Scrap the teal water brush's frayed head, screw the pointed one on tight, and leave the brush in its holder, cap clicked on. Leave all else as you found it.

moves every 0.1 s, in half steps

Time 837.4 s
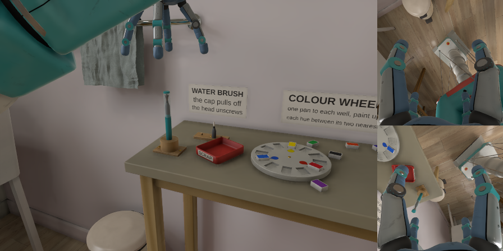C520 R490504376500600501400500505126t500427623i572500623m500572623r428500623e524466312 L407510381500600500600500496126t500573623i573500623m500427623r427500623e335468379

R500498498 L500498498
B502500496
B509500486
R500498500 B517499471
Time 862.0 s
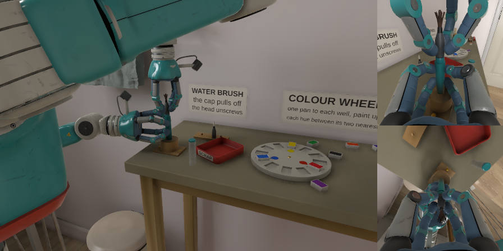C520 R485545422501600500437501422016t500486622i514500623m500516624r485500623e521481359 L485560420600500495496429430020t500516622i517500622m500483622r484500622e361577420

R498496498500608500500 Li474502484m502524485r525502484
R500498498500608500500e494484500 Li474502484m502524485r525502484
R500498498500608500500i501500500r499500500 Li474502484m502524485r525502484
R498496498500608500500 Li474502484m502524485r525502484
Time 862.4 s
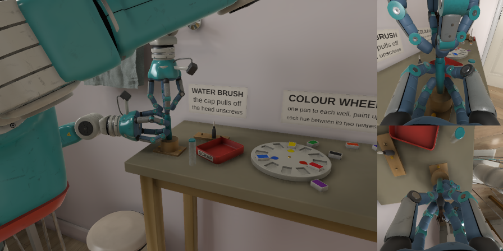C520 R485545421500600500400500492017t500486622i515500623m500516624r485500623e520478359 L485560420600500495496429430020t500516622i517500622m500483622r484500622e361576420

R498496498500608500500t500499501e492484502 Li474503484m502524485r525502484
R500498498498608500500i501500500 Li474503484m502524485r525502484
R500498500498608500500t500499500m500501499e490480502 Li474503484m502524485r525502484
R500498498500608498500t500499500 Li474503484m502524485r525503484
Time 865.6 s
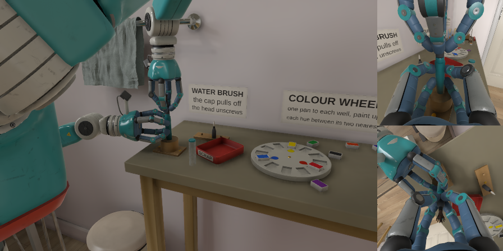C520 R485545421500600500600500494008t500491622i511500623m500512623r490500623e508460360 L485560420600500495496429430020t500516622i517500622m500483622r484500622e361576420

R500498500500394502500t500514492i478500486m500479487r523500485 Li474503485m503524486r525503484
R498496500502392500500t500510494i482500489m500483490r519500488 Li474503484m503524485r525503484
R500496500502392500500e518522497 Lt501481488i474503484m503524485r525503484
R500496500500394500500 Li474503484m503524485r525503484
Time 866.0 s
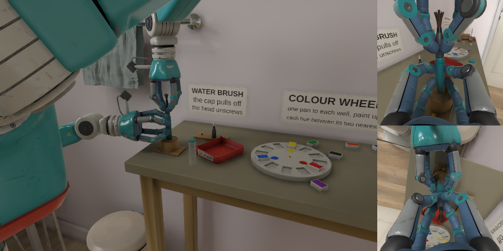C520 R485545421500600500573500568008t500491622i510500623m500512623r490500623e512465359 L485560420600500495496429430020t500516622i517500622m500483622r484500622e361576420

R498494500500394500500t500512492i480500487m500480488r522500486 Li474503484m503524485r525503484
R498494500500392502500t500514491i478500485m500478486r524500484e514520499 Li474503484m503524485r525503484
R500494500500392502500t500516490i476500483m500476484r526500482 Li474503484m503524485r525503484
R498494500502394502500 Lt501481489i474503485m503524486r525503485
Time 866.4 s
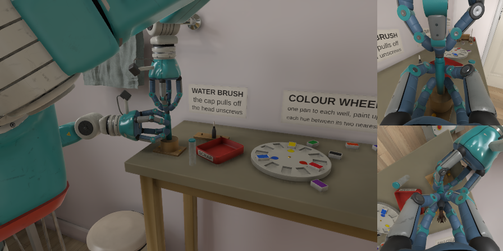C520 R485545421500600499502501600007t500491622i510500623m500512623r490500623e516470359 L485559420600500495496429430019t500516622i517500622m500483622r484500622e361576420

R498494500502394500500t500515490e508516500 Lt501481489i474503485m503524486r525503485
R498494500500392500500 Li474503484m503524485r524503484
R496492500500392500500 Li474503484m503524485r524503484
R498494500500392502500e508514498 Li474503484m503524485r524503484
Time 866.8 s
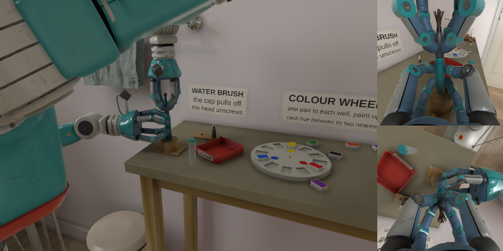C520 R485545421500600499429501571007t500491622i510500623m500512623r490500623e518474359 L485559420600500495496429430019t500516622i517500622m500483622r484500622e361577420

R498494500500392502500 Li474503485m503524486r524503485
R496494500502394502500 Lt501481489i474503485m503524486r524503485
R496494500502392500500e506514500 Lt501481489i474503485m503524486r524503485
R498494500500392500500 Lt501481489i474503485m503524486r524503485
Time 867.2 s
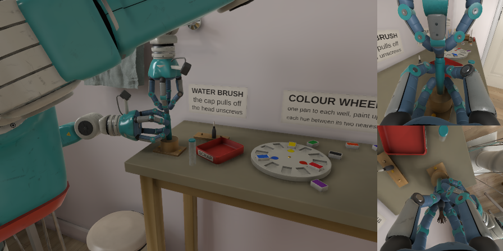C520 R485545421501600500400501498007t500491622i510500623m500512623r490500623e520477359 L485559420600500495496429430019t500516622i517500622m500483622r484500622e361576420

R496494500500392500500 Lt501481489i474503485m503524486r524503485
R498496500500394502500e506514498 Lt501481489i474503485m503524486r524503485
R498496498500392502500 Lt501481489i474503485m503524486r524503485
R498494498500392500500e504508498 Lt501481489i474503485m503524486r524503485
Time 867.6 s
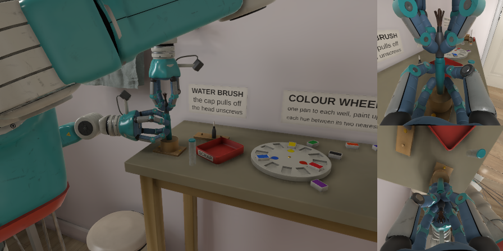C520 R485545421501600500432500427007t500491622i510500623m500512623r490500623e521481359 L485559420600500495496429430020t500516622i517500622m500483622r484500622e361577420

R498494498500392500500 Lt501481489i474503485m503524486r524503485
R498494498500394500500 Lt501481489i474503484m503524486r524503485
R498496498500392502500e506512496 Lt501481489i474503484m503524486r524503485
R498494500500400502500 Lt501481489i474503484m503524486r524503485
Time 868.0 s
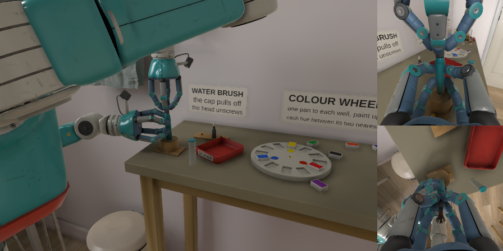C520 R485545421500600500505500400007t500491622i510500623m500512623r490500623e522483359 L485559420600500495496429430020t500516622i517500622m500483622r484500622e361577419

R498494500500438500500 Lt501481489i474503484m503524486r524503485
R500496498502478500500 Lt501481489i474503485m503524486r524503485
Lt501481489i474503485m503524486r524503485
R500494498500500500500 Lt501481489i473503484m503524486r524503485
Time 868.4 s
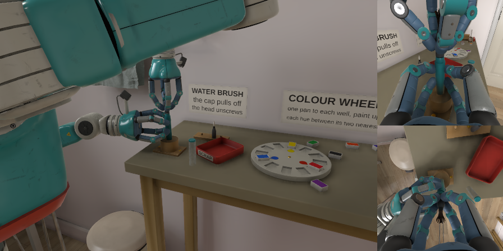C520 R485545421500600501523500403007t500491622i510500623m500512623r490500623e522485359 L485559420600500495496429430020t500516622i517500622m500483622r484500622e361577419

Lt501481489i474503484m503524486r524503485
Rt500511493i481501488m500481488r520501487 Lt501481489i474503484m503524486r524503485
R498496500500506500500t500504498i493500497m500493497r507500497 Lt501481489i474503484m504523486r524503485
R498496500500518500500t500499500i501500500m500501500r499500500 Lt501481489i474503484m504523486r524503485
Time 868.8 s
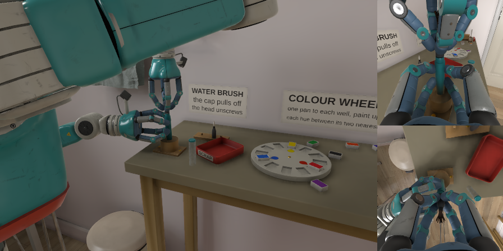C520 R485545421501600500520500402009t500490622i511500623m500513623r489500624e522485359 L485559420600500495496429430020t500516622i517500622m500483622r484500622e361577420

R498496498500554500500t500498500i502500500m500502500r498500500 Lt501481489i474503485m504523486r524503485
R500496498500588500500t500497499i503500499m500503499r497500499e496486500 Lt501481489i474503484m504523486r524503485
R500498498500604498500t500497499i503500499m500503499r497500499 Lt501481489i474503484m504523486r524503485
R498498498500608498500 Lt501481489i474503484m504523486r524503485
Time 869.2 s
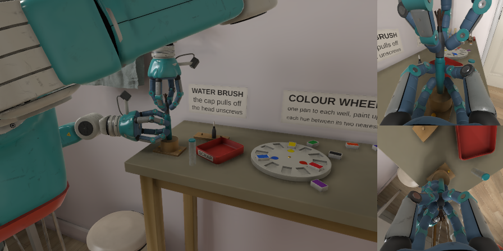C520 R485545421501600500456500410016t500487622i514500622m500516622r486500623e521482359 L485560420600500495496429430020t500516622i517500622m500483622r484500622e361577420

R498500498500608500500t500498500m500500501r497500500e494486502 Lt501481489i474503484m504523486r524503485
R500500498500608500500t500498501i501500501 Lt501481489i474503484m504523486r524503485
R500498498500608498500t500498501m500499500 Lt501481489i474503484m504523486r524503485
R500498498500608498500t500498501i501500501e494484500 Lt501481489i474503484m504523486r524503485
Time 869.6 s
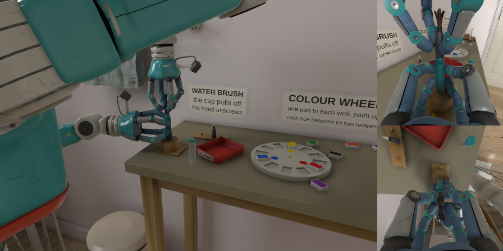C520 R485545421501600499405501469018t500485622i516500623m500516623r484500623e520480359 L485560420600500495496429430020t500516622i517500622m500483622r484500622e361577420

R498498498500608500500 Lt501481489i474503484m504523486r524503485
R498498500500610500500m500501500e492482502 Lt501481489i474503484m504523486r524503485
R500498500500610500500 Lt501481489i474503484m504523486r524503485
R500496498500608498500 Lt501481489i474503484m504523486r524503485
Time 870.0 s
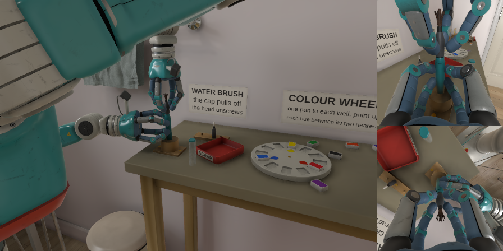C520 R485545422500600499412501548019t500484623i516500623m500516623r484500623e519476359 L485560420600500495496429430020t500516622i517500622m500483622r484500622e361576420

R498498498500608500500e492482500 Lt501481489i474503484m504523486r524503485
R500498498500610500500 Lt501481489i474503484m504523486r524503485
R500496500500608500500 Lt501481489i474503484m504523486r523503485
R498496498498606498500e488482501 Lt501481489i474503484m504523486r523503485
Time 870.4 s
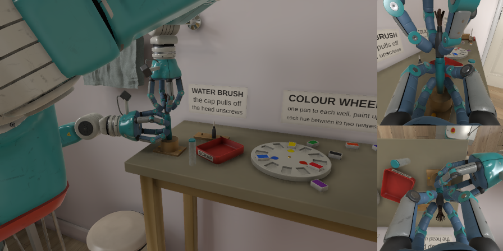C520 R485545421500600499474501597019t500484623i516500623m500517623r484500623e517473359 L485560420600500495496429430020t500516622i517500622m500483622r484500622e361576420

R498498498498610498500 Lt501481489i474503484m504523486r523503485
R498498498500608500500e488478499 Lt501481489i474503484m504523486r523503485
R500496498502608500500 Lt501481489i474503484m504523486r523503485
R500496498500608498500 Lt501481489i474503484m504523486r523503485
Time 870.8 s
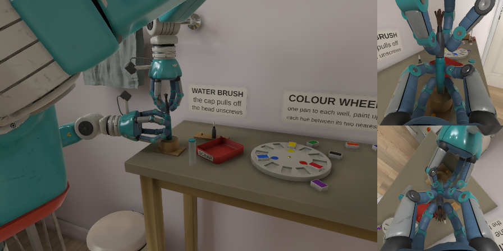C520 R485545421499600500553501585019t500484623i516500623m500517623r484500623e515468359 L485560420600500495496429430020t500516622i517500622m500483622r484500622e361577420

R498498498500608498500e484478503 Lt501481489i474503484m504523486r523503485
R498498500500608500500 Lt501481489i474503484m504523486r523503485
R500496498500610500500e480474503 Lt501481489i474503484m504523486r523503485
R500498498500608500500 Lt501481489i474503484m504523486r523503485
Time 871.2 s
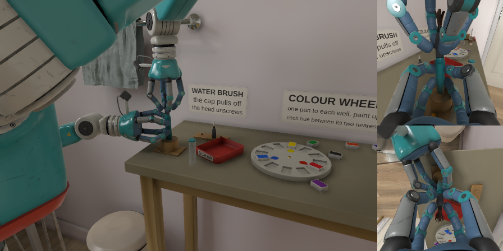C520 R485545421499600500598501520019t500484623i516500623m500517623r484500623e511463360 L485560420600500495496429430020t500516622i517500622m500483622r484500622e361576420

R498496500500608498500 Lt501481489i474503484m504523486r523503485
R498496498500608498500e474474505 Lt501481489i474503484m504523486r523503485
R500496498500608500500 Lt501481489i474503484m504523486r523503485
R500498498500600500500e472476505 Lt501481489i474503484m504523486r523503485
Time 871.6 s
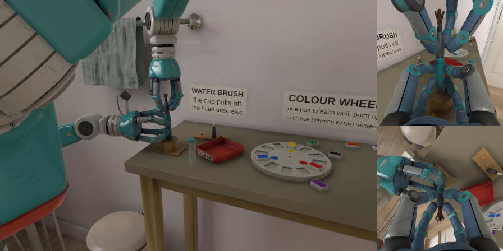C520 R485545421499600500582501443019t500484623i516500623m500517623r484500623e506457360 L485560420600500495496429430020t500516622i517500622m500483622r484500622e361576420

R500498500500562498500 Lt501481489i474503484m504523486r523503485
R498496500500522498500 Lt501481489i474504484m504523486r523504486
R500496498500504500500 Lt501481489i474504484m504523486r523504486
Lt501481489i474504484m504523486r523504486
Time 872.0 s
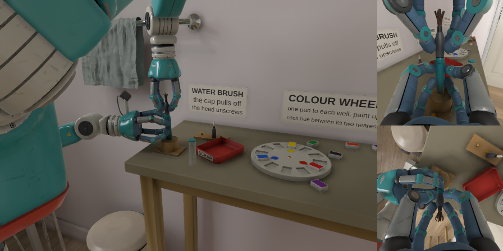C520 R485545421500600500570500428019t500484623i516500623m500517623r484500623e503455361 L485560420600500495496429430020t500516622i517500622m500483622r484500622e361577420

Lt501481489i474504484m504523486r523504486
Lt501481489i474504484m504523486r523504486
R498498500500496500500t500504500i494500500m500496500r505500500 Lt501481489i474504484m504523486r523504486
R498498498500494500500 Lt501481489i474504484m504523486r523504486
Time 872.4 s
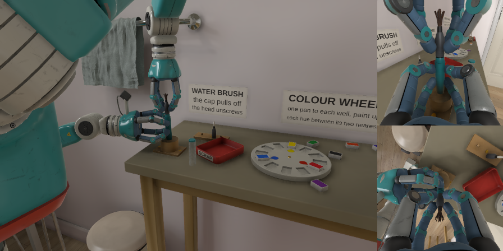C520 R485545421500600500571500430016t500486623i514500624m500515623r486500623e503455361 L485560420600500495496429430020t500516622i517500622m500483622r484500622e361577420

R498498498500488500500t500504500i494500499m500496500r505500500 Lt501481489i474504484m504523486r523504486
R500498498500482500500t500504500i494500499m500495500r505500500 Lt501481489i474504484m504523486r523504486
R500498500500460500500t500504500i499500499r501500500 Lt501481489i474504484m504523486r523504486
R498498500500426500500t500502499i494500497m500496498r505500497 Lt501481489i474504484m504523486r523504486
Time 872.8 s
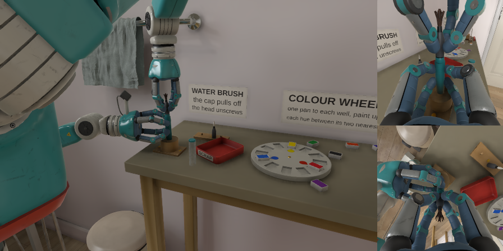C520 R485545421500600500586500449010t500489624i512500624m500512624r488500624e505457360 L485560420600500495496429430020t500516622i517500622m500483622r484500622e361576420

R500498498500402500500t500509495i484500491m500487492r515500491e524522495 Lt501481489i474504484m504523486r523504486
R500498498500394502500t500515490i476500484m500478485r524500484 Lt501481489i474504484m504523486r523504486
R498496498502392502500t500517489i474500482m500476483r526500482e522522495 Lt501481489i474504484m504523486r523504486
R500496500502394500500m500477484r525500483 Lt501481489i474504484m504523486r523504486
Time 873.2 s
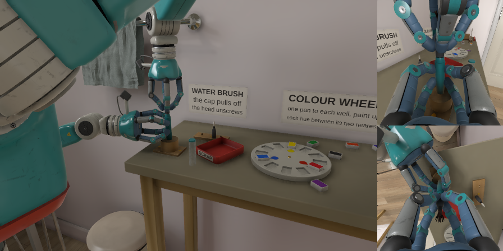C520 R485545421499600500597501525007t500490622i510500623m500511622r490500623e510462360 L485560420600500495496429430020t500516622i517500622m500483622r484500622e361577420

R498496500500392500500t500515490 Lt501481489i474504484m504523486r523504486
R498496500500392500500e518524499 Lt501481489i474504484m504523486r523504486
R500494500500394500500 Lt501481489i474504484m504523486r523504486
R498494498500394500500e512518499 Lt501481488i474504484m504523486r523504486
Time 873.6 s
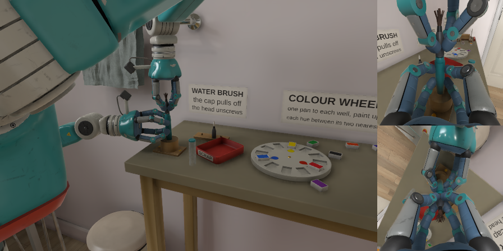C520 R485545421500600500549500587007t500490622i510500623m500511622r490500623e514467359 L485559420600500495496429430020t500516622i517500622m500483622r484500622e361576420

R498494500502392502500 Lt501481488i474504484m505523486r523504486
R498492500502392502500 Lt501481489i474504484m505523486r523504486
R500494500500392500500e510516498 Lt501481489i474504484m505523486r523504486
R498494500500394500500 Lt501481489i474504484m505523486r523504486
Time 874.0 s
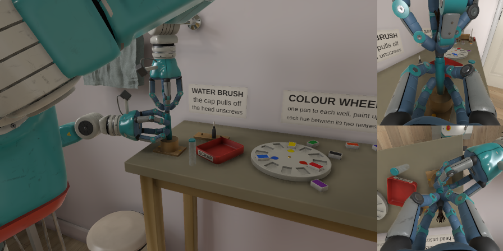C520 R485545421500600499472501596007t500490622i510500623m500511622r490500623e517471359 L485559420600500495496429430020t500516622i517500622m500483622r484500622e361577420

R498492500500394500500 Lt501481489i474504484m505523486r523504486
R498494498500392500500e508514498 Lt501481489i474504484m505523486r523504486
R498494500502394500500 Lt501481488i474504484m505523486r523504486
R498494500500392502500 Lt501481489i474504484m505523486r523504486
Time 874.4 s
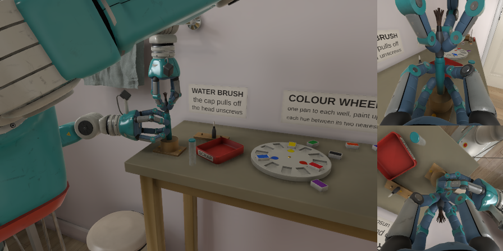C520 R485544421501600500411501546007t500490622i510500623m500511622r490500623e519475359 L485559420600500495496429430019t500516622i517500622m500483622r484500622e361577420

R500494498500392502500e506514500 Lt501481488i474504484m505523486r523504486
R500494498500394500500 Lt501481488i474504484m505523486r523504486
R498494500502392500500 Lt501481489i474504484m505523486r522504486
R498494500502392500500e506514500 Lt501481489i474504484m505523486r522504486
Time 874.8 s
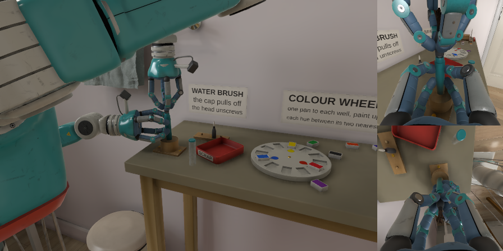C520 R485544421500600500405500468007t500490622i510500623m500511622r490500623e520479359 L485559420600500495496429430019t500516622i517500622m500483622r484500622e361577420

R498494498500392500500 Lt501481489i474504484m505523486r522504486
R498494498500394500500 Lt501481489i474504484m505523486r522504486
R498496500500394502500e504510498 Lt501481489i474504484m505523486r522504486
R500496500500392502500 Lt501481489i474504484m505523486r522504486
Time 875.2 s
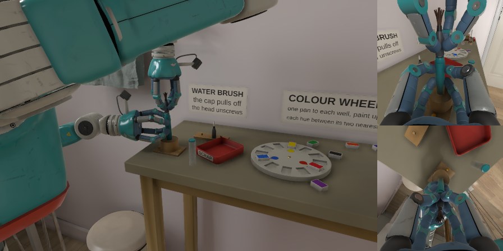C520 R485544421500600500457500410007t500490622i510500623m500511622r490500623e521482359 L485559420600500495496429430020t500516622i517500622m500483622r484500622e361576420

R498494498500394500500 Lt501481489i474504484m505523486r522504486
R498494498502394500500e504512500 Lt501481489i474504484m505523486r522504486
R498494498500416500500 Lt501481489i474504484m505523486r522504486
R498494500500458500500 Lt501481489i474504484m505523486r522504486
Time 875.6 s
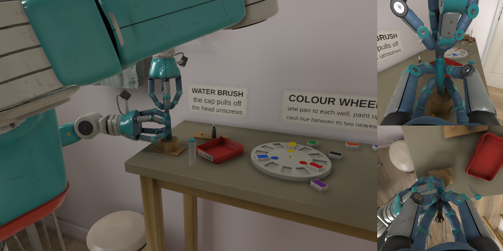C520 R485544421501600500519500402007t500490622i510500623m500511622r490500623e522484359 L485559420600500495496429430020t500516622i517500622m500483622r484500622e361576420

Lt501481489i474504484m505523486r522504486
Lt501481489i474504484m505523486r522504486
Lt501481488i474504484m505523486r522504486
R498498498500500500500 Lt501481488i474504484m505523486r522504486
Lt501481489i474504484m505523486r522504486
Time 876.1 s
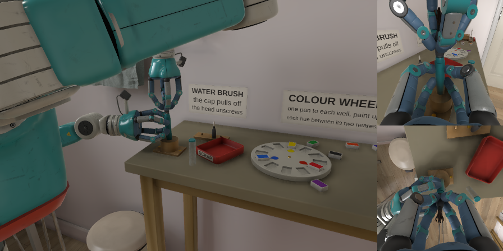C520 R485545421501600500524500403007t500490622i510500623m500511622r490500623e522485359 L485559420600500495496429430019t500516622i517500622m500483622r484500622e361576420

Lt501481489i474504484m505523486r522504486
Lt501481489i474504484m505523486r522504486
Lt501481489i474504484m505523486r522504486
Lt501481489i474504484m505523486r522504486
Lt501481489i474504484m505523486r522504486
Lt501481489i474504484m505523486r522504486
Lt501481489i474504484m505523486r522504486
R500496498500504500500t500508496i486500493m500488494r513500493 Lt501481489i474504484m505523486r522504486
R500494500500508500500t500499500i499500500m500499500r501500500 Lt501481489i474504484m505523486r522504486
R500492500500534500500t500499500i501500500m500501500r499500500 Lt501481489i474504484m505523486r522504487
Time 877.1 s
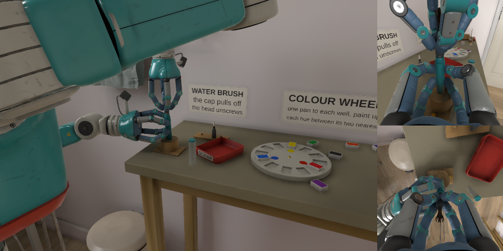C520 R485545421501600500521500402009t500489623i511500624m500512623r489500623e522485359 L485560420600500495496429430019t500516622i517500622m500483622r484500622e361576420

R500494498500574500500t500498499i502500499m500502499r498500499 Lt501481489i474504484m505523486r522504487
R500496498500598500500t500497499i503500499m500503499r497500499e498488498 Lt501481489i474504484m505523486r522504486
R500498498500606500500 Lt501481489i474504484m505523486r522504486
R500500498500608500500t500499500e496484498 Lt501481489i474504484m505523486r522504487
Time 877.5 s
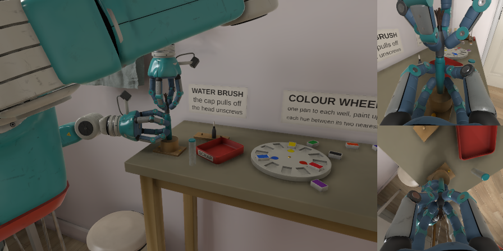C520 R485544421500600500457500410015t500486622i514500623m500515622r486500623e522483359 L485560420600500495496429430020t500516622i517500622m500483622r484500622e361576420

R500502496500608500500i502500500 Lt501481489i474504484m505523486r522504487
R500498498500608500500t500499501i502500500r499500500 Lt501481489i474504484m505523486r522504487
R498498498498608500500t500498501m500501501e494486502 Lt501481489i474504484m505523486r522504487
R498498500498610500500r499500500 Lt501481489i474504484m505523486r522504487
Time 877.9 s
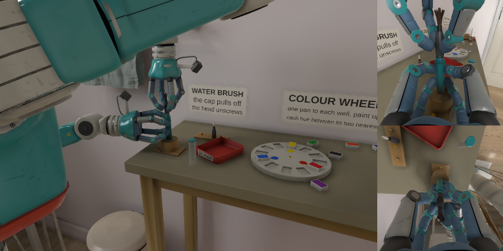C520 R485545421500600499405500469017t500485623i516500623m500516622r485500623e521480359 L485560420600500495496429430020t500516622i517500622m500483622r484500622e361576420

R498496500500608498500 Lt501481489i474504484m505523486r522504487
R500498498500608498500e494484500 Lt501481489i474504484m505523487r522504487
R500498498500610500500 Lt501481489i474504484m505523487r522504487
R500498498500610500500e492482500 Lt501481489i474504484m505523486r522504487
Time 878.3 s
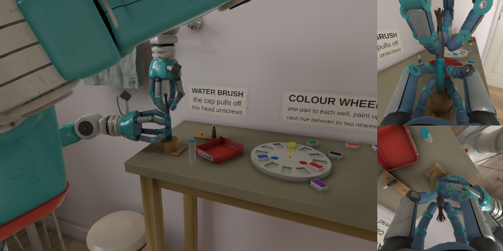C520 R485545421500600500412500548019t500484623i516500623m500516623r484500623e520477359 L485560420600500495496429430020t500516622i517500622m500483622r484500622e361576420

R500496498500608500500 Lt501481489i474504484m505523486r522504487
R498496498498608500500 Lt501481489i474504484m505523486r522504487
R498498500500608500500e490480502 Lt501481489i474504484m505523486r522504487
R500498500500610500500 Lt501481489i474504484m506523486r522504487
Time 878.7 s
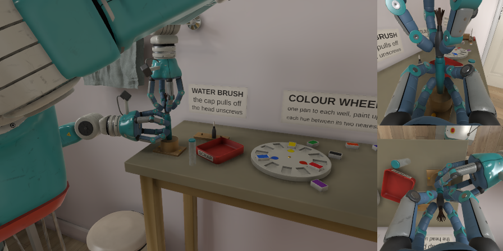C520 R485545421499600500475500597019t500484623i516500623m500516623r484500623e518473359 L485560420600500495496429430020t500516622i517500622m500483622r484500622e361576420

R500496498500608500500 Lt501481489i474504484m506523486r522504487
R498498498500608500500e488480499 Lt501481489i474504484m506523486r522504487
R498498498500608500500 Lt501481489i474504484m506523486r522504487
R498496498498608500500e484476501 Lt501481489i474504484m506523486r522504487
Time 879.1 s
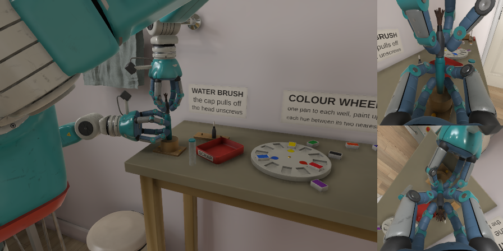C520 R485545421499600501553500585019t500484623i516500623m500516623r484500623e515468358 L485560420600500495496429430020t500516622i517500622m500483622r484500622e361577420

R500496498498608500500 Lt501481489i474504484m506523486r522504487
R500496500500608500500 Lt501481489i474504484m506523486r522504487
R500498498500608500500e482476503 Lt501481489i474504484m506523486r522504487
R500498498500608498500 Lt501481489i474504484m506523486r522504487
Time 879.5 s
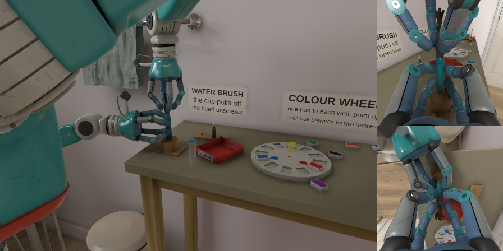C520 R485545421499600501598501520019t500484623i516500623m500516623r484500623e512463359 L485560420600500495496429430020t500516622i517500622m500483622r484500622e361576420

R498496500500608498500 Lt501481489i474504484m506523486r522504487
R498498498500608500500e476476505 Lt501481489i474504484m506523486r522504487
R500498498500610500500 Lt501481489i474504484m506523486r521504487
R500496498500584500500 Lt501481489i474504484m506523486r521504487
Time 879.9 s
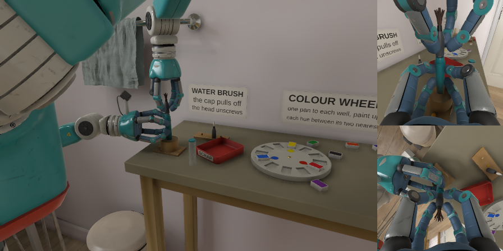C520 R485545421500600501582500443019t500484623i516500623m500516623r484500623e507458360 L485560420600500495496429430020t500516622i517500622m500483622r484500622e361576420

R498496500500542500500 Lt501481489i474504484m506523486r521504487
Lt501481489i474504484m506523486r521504487
Lt501481489i474504484m506523486r521504487
Lt501481489i474504484m506523486r521504487
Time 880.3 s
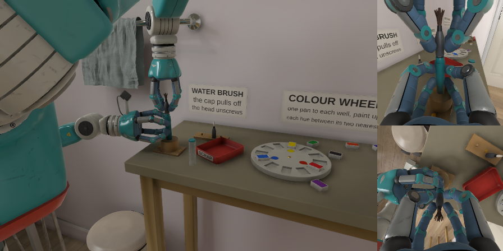C520 R485545421500600501570501428019t500484623i516500623m500516623r484500623e505457360 L485560420600500495496429430020t500516622i517500622m500483622r483500622e361576420

R500498498500496500500t500504500i495500500m500495500r504500500 Lt501481489i474504484m506523486r521504487
R500498498500494500500 Lt501481489i474504484m506523486r521504487
R500498498500488500500t500505500i495500500m500495500r504500500 Lt501481489i474504484m506523486r521504487
R498496498500482500500t500505500i495500500m500494500r504500500 Lt501481489i474504484m506522486r521504487
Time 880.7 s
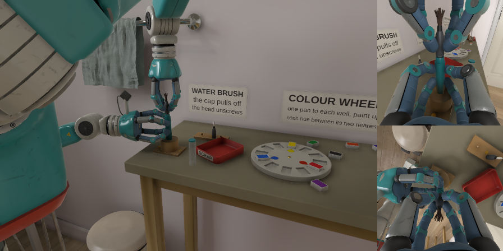C520 R485545421500600501573501432012t500487623i512500623m500512623r487500623e506457360 L485560420600500495496429430020t500516622i517500622m500483622r483500622e361576420

R498496498500458500500t500499500i495500500m500494500r501500500e506506498 Lt501481489i474504484m506523486r521504487
R500498498500424500500t500504498i494500497m500494497r505500498 Lt501481489i474504484m506522486r521504487
R500498498500400502500t500511493i485500490m500485490r515500491 Lt501481489i474504484m506522486r521504487
R500498500500394502500t500517490i478500485m500478485r522500486e524526497 Lt501481489i474504483m506522486r521504487
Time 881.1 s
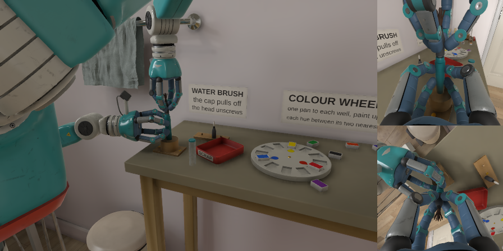C520 R485545421499600500597501476009t500488623i510500623m500510623r488500623e510461359 L485560420600500495496429430020t500516622i517500622m500483622r484500622e361577420

R498498500500394500500t500513493i483500489m500483489r517500490 Lt501481489i473504483m506522487r521504487
R496496498500392500500t500513493r517500490 Lt501481489i474504484m506522487r521504487
R498496498500392502500i483500489m500483489e518522497 Lt501481489i474504484m506522487r521504487
R500496498500392502500t500514492m500482488r518500489 Lt501481489i473504483m506522487r521504487
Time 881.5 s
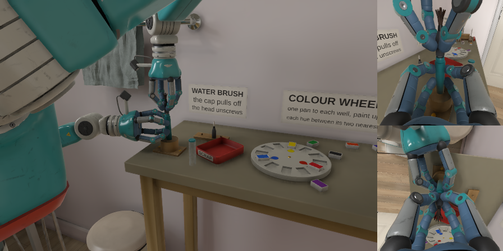C520 R485545421499600500584501554008t500488623i510500623m500510623r489500622e514466359 L485560420600500495496429430020t500516622i517500622m500483622r483500622e361576419

R500496498502392500500i482499488 Lt501481489i474504483m506522487r521504487
R498494498502392502500i481499488m500481488e512520499 Lt501481489i474504483m506522487r521504487
R498494498500392502500t500515491m500481487r519499488 Lt501481489i473504483m506522487r521504487
R498494500500394500500t500516490i480499486m500480486r521499486 Lt501481489i473504483m506522487r521504487
